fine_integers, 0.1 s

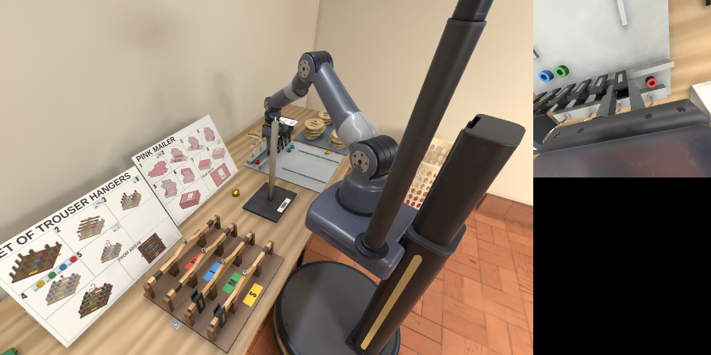R 618 -147 88, 1 0 -100, -27 96 0, 23. Base. Camera -173 708 776, 55 -58 -60, -71 -71 4
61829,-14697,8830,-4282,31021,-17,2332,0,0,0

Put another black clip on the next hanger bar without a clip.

61793,-13720,12021,-4282,31021,-16,17,1,2,0
